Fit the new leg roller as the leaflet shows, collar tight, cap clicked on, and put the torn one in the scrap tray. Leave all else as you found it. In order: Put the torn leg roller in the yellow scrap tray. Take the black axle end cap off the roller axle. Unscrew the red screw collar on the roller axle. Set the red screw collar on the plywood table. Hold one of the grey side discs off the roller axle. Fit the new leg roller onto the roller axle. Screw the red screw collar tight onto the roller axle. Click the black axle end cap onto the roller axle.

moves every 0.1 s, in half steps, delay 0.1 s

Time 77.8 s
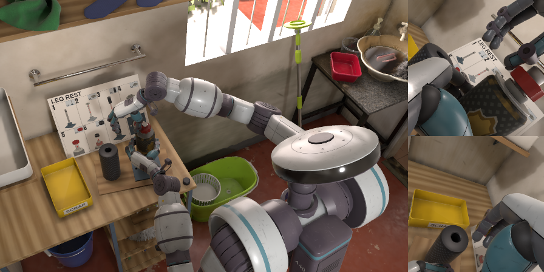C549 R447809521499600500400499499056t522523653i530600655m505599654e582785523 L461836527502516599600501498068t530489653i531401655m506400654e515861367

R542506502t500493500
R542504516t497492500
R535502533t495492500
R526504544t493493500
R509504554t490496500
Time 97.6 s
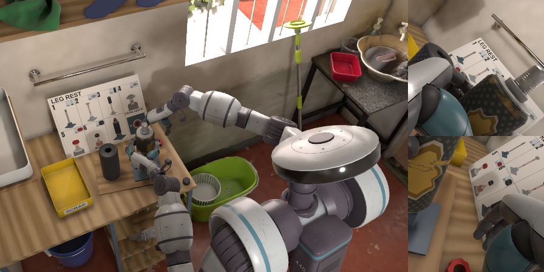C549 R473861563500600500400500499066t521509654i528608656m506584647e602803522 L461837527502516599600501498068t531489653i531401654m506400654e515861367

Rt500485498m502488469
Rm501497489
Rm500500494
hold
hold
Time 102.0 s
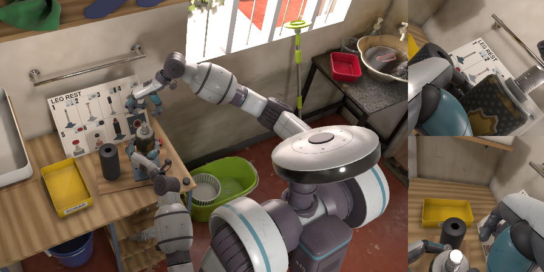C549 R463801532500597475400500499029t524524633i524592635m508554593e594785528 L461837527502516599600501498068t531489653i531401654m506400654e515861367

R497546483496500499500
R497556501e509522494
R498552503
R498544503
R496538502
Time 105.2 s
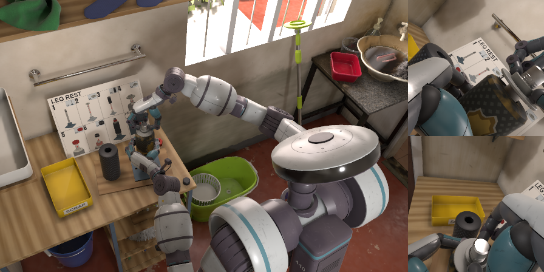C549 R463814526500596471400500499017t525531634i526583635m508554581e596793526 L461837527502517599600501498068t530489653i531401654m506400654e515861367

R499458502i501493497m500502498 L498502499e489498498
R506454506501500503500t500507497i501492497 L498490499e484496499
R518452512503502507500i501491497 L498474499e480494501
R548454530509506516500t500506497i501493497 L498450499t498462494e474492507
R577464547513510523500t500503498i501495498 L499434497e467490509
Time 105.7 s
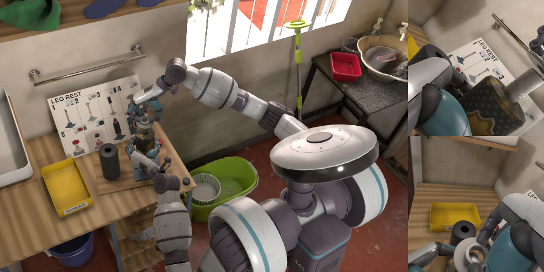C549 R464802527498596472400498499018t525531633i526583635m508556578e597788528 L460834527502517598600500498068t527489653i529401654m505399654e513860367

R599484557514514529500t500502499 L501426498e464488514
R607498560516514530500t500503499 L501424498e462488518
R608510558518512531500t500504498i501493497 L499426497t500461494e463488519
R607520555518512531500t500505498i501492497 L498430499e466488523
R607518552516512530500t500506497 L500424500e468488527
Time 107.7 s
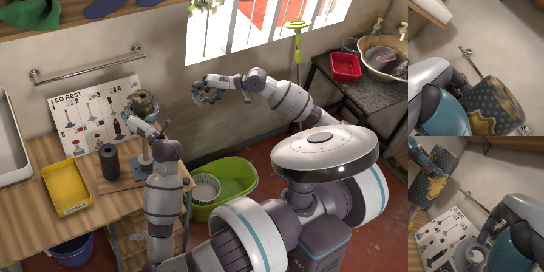C549 R519798561445583507417445511018t524531634i526583635m508556579e671804519 L460782527502517598600500498068t528489653i529401654m505400654e490850387

hold
hold
hold
L500482500
L497462498498500499500
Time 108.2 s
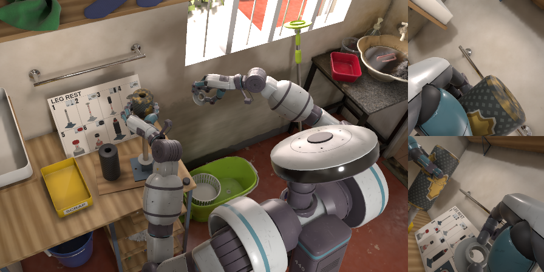C549 R519797561445583507417445511018t524531634i526583635m508556579e671803519 L460782527502518598600500498068t528489653i529401654m505400654e490850387

R503500499 L478458490492498497500
L455474482483496496500e448468513
L427498473476494493500e435462500
L409516468470492492500e432460490
L401534468466492489500e437462486
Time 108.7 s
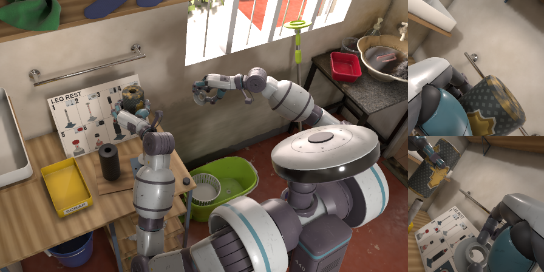C549 R520797561445583507417445511018t524531634i526583635m508556579e671803519 L450776522500529596600496501068t529489653i529401654m505400654e481844391

L400540469465492491500e440462489
L405548473463492490500e445462492
L410554473462490489500e450462495
L411554474463490490500e454462500
L413558475461490490500t502461494m500513498e459462504
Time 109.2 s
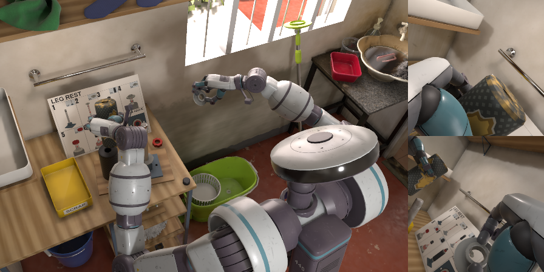C549 R519797561445583507417445511018t524531634i526583635m508556579e671803519 L426789514497556583599488511068t529489653i529401654m505400654e467835388

L415564479461490490500e461464508
L419562481463490490500e463462512
R500502500 L421568481462490489500
L423570482462490489500
L425568483462490492500
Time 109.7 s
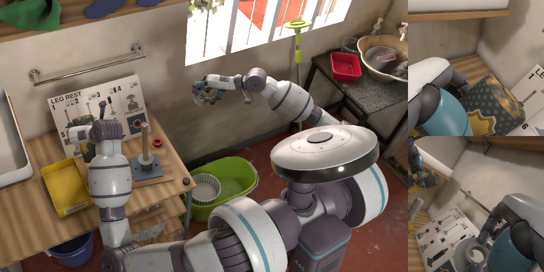C549 R519798561446584507417445511018t524531634i526583635m508556579e671804519 L405807508499580560596483524068t530489654i529401654m505400654e457827389

L426576481462490492500
L427578483462490492500
L429582484463490490500e480464530
L433584484463490490500e482464534
L436588484465490491500e488466540
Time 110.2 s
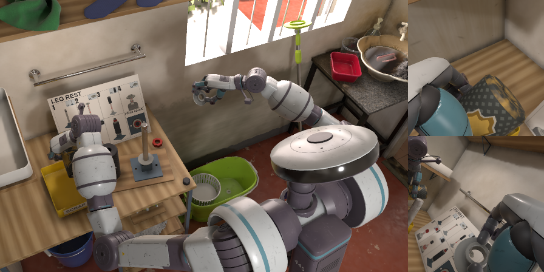C549 R519797561446584507417445511018t524531634i526583635m508556579e671803519 L387827502504595532592484537068t530489654i529401654m505400654e452818396

L446592488467492492500t499462493
L453590490470492494500
L468578493476494496500
L482562498485496497500
L496534499493498500500
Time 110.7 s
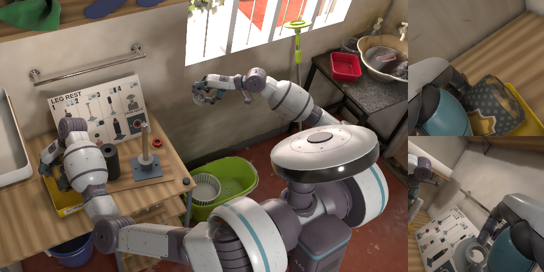C549 R519798561446584507417445511018t524531634i526583635m508556579e671803519 L375849498510599507588487546068t530489653i529401654m505400654e451811407

hold
hold
hold
hold
L505518496t498462494
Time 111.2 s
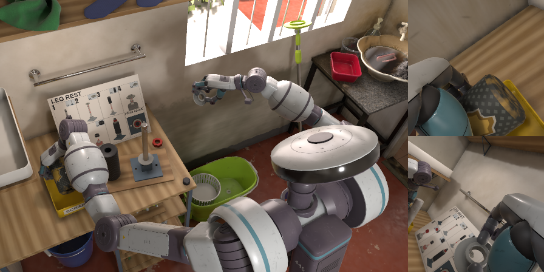C549 R519797561445584507417445511018t524531634i526583635m508556579e671803519 L375852498510599506587489547068t530489653i529401654m505400654e452811409

L508534491
L511548488
L508544491
L506544494
L504542498
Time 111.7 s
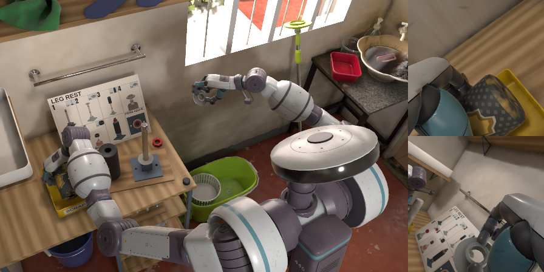C549 R519797561445583507417445511018t524531634i526583635m508556579e671803519 L377861496510599505587489547068t530489653i529401654m505400654e454815406

L503542499e504506498
L503538499
L498530499
L500522500
L500512500
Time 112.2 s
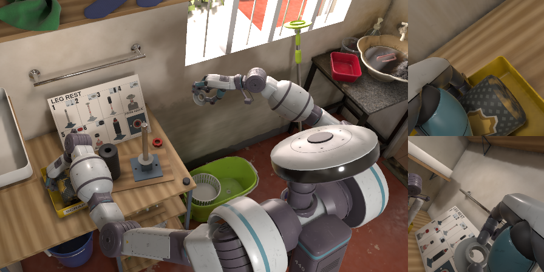C549 R519798561445584507417445511018t524531634i526583635m508556579e671803519 L377871496510599505587489547068t530489653i529401654m505400654e455817406

Lt497462494
Rt500502498i500496499
hold
hold
hold
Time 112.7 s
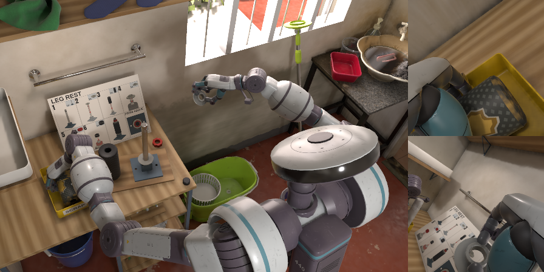C549 R519798561445584507417445511018t524531633i525584635m508556579e671803519 L377872496510599505587489547068t528489653i529401654m505400654e456818406

hold
Lt499480499i500513499m500506499
Lt501500500i500501500m500501500
L500498500t500501500i500499500m500499500
L500496500
Lt500499500i500499500m500499500
L498494499t499500500i500499500m500499500
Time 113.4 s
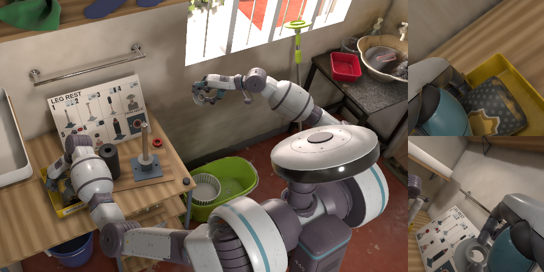C549 R519798561445584507417445511018t524532633i525584635m508556579e671803519 L377872496510599505587489547072t529492653i529399654m505399654e456818406

L500484500t499503500i500495500m500494500
L500468500t496506500i500490500m501489500
L500452500t494506500i501488500m501488500
L500442500t494502500i501493500m501495500
L500438500t496498500i500499500
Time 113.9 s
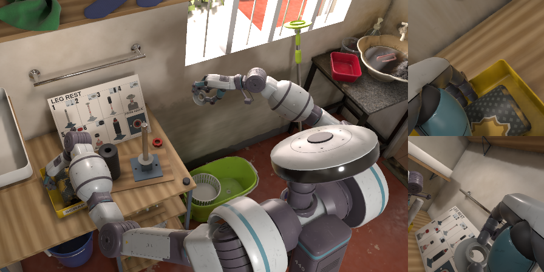C549 R519797561445583507417445511018t524532633i525584635m508556579e671803519 L377866496510599506587489547087t525497654i529390655m505389655e454817405

L500442500i500502500m500502500
L500464500i500502500
L500486500m500501500
hold
hold
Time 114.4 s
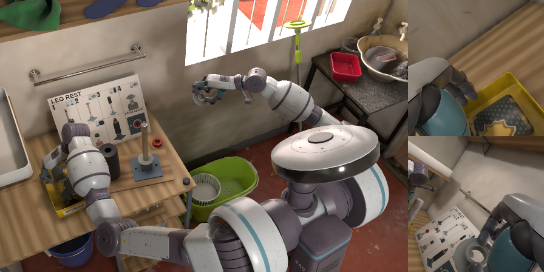C549 R519798561445583507417445511018t524532633i525584635m508556579e671803519 L377855496510599506587489547086t521495654i530389655m505389655e453814406

hold
L511490495508500503500t500504500i500496500m500496500
L522482488516500508500t500508500i500492500m500492500
L536480478524500514500t500511500i500489500m500489500e506544420
L546482475530500516500t500511500i500489500m500489500
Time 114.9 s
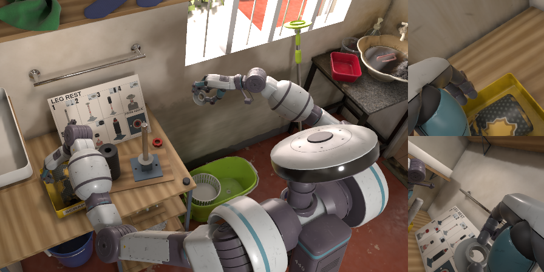C549 R519798561445584507417445511018t524532633i525584635m508556579e671803519 L380852495506599512588489546097t521501654i530383655m505383655e453817401

L551486474534500518500t500510499i500490500m500489500
L553490475535500519500t500507498i500494499m500492500
L553494475535500519500i500497499
L553494475537500517500
L553494475537500517500e541542410
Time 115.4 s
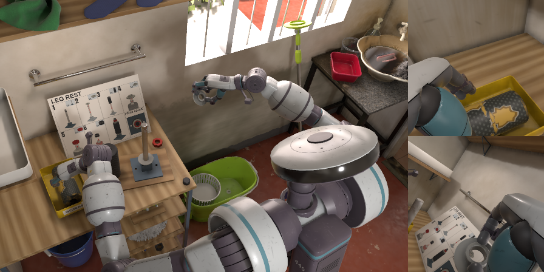C549 R519798561445583507417445511018t524532633i525584635m508556579e671803519 L391849490489591540590491544119t521514652i530374655m505370655e459830377

L554496476537500517500e545538412
L555496479535500519500e549536417
L556496482535498519500e556536424
L558496486537498520500e561536430
L560498490538500518500
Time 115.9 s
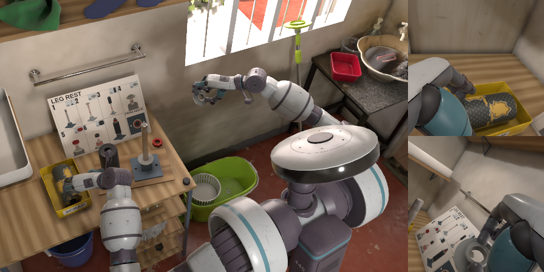C549 R519797561445583507417445511018t524532633i525584635m508556579e671803519 L404846485475572565591494542119t521514651i530374655m505370655e470840357

L564500495537500520500
L565500500537500520500
L569502508537500520500e586542473
L570506518537498520500e589542485
L569508530537498520500e593542505
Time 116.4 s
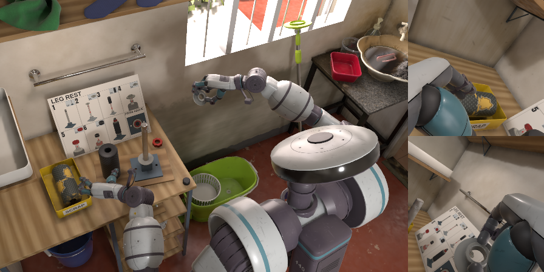C549 R519798561445584507417445511018t524532633i525584635m508556579e671803519 L420845486465543583591498540119t521514651i530374655m505370655e489849345

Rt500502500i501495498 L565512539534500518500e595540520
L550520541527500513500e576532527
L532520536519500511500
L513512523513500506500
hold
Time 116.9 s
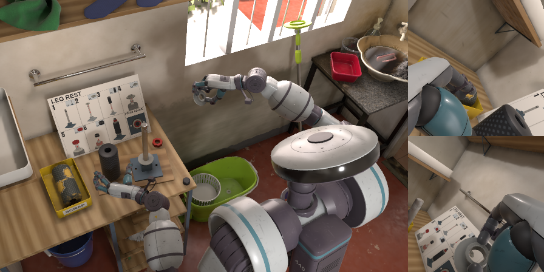C549 R520798561445583507417445511018t524531634i526583635m508556579e671804519 L431847495460519590591500541119t521514651i530374655m505370655e508857349

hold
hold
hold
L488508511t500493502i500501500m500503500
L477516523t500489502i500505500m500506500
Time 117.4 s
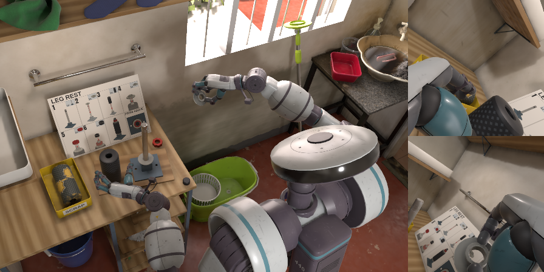C549 R519798561445583507417445511019t524531634i526583635m508556579e671803519 L432847495460518590591500540119t521514651i530374655m505370655e509858350

L473516537t500487502i500507500m500510500e484500538
L475514544i500505499m500511500e484500542
L479510542t500494500i500502498m500505500e487500542
L486508532i500498499m500504500e492500533
L493502517t500512498i500501499m500503500
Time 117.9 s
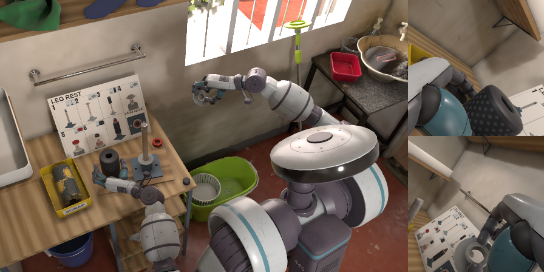C549 R519798561446584507417445511019t524531634i526583635m508556579e671803519 L425851505460517590591500540095t522498655i530384655m506382655e506858359

L498500506t500498500i500505500m500505500
Lt500499500i500499500m500501500
Lt500496500i500499500
Li500499500m500499500
Lt500493501i500508500m500504500
Lt500499500i500501500m500503500
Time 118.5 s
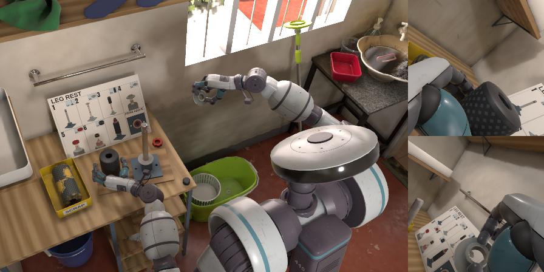C549 R519798561445584507417445511019t524531634i526583635m508556579e671803519 L425851506460518590591500540095t521500654i530384655m506385655e506858361

Lt500498500i500502500m500505500
Lt500500499i500503500m500505500
Li500503500m500505500
Lt500498500i500503500m500505500
Lt500496500i500503500m500505500
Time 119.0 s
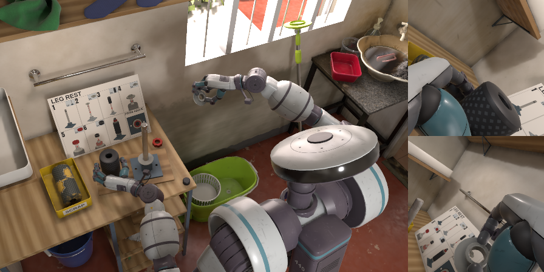C549 R519798561445584507417445511019t524531634i526583635m508556579e671803519 L425851506460518590591500540085t522496654i530390655m506392655e506858361

Lm500505500
Li500503500m500505500
Lt500497500i500503500m500500499
Lt500501500i500503500m500499500
Li500504500
hold
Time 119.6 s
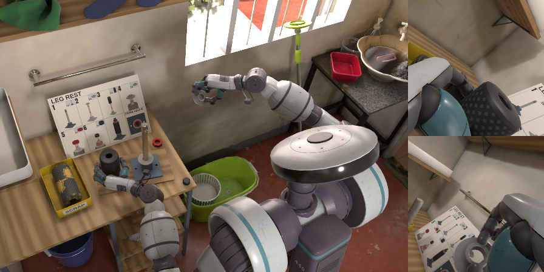C549 R519798561445584507417445511019t524531634i526583635m508556579e671803519 L425851506460518590591500540077t522493653i529395655m506395654e506858361

Li500504500
Li500504500
Lt500497500i500502500m500502500
Lt501482500i500510499m500506499
Lt501467497i500519497m500511498
Lt502461495i500524496m500512498
Lt502463495
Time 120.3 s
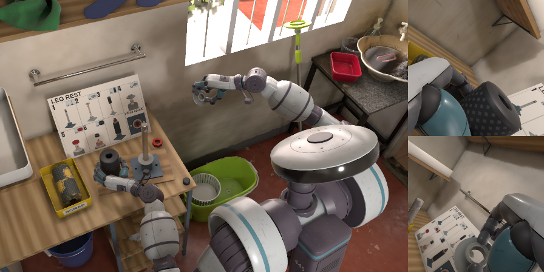C549 R519798561445584507417445511019t524531634i526583635m508556579e671804519 L425851506460518590591500540071t522491654i530400655m506397654e506858361

Lt502461494i500526496m501515498
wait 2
L500482500
L500464500
L502440501e480492501
L506426502500502500500
L514406507499506502500
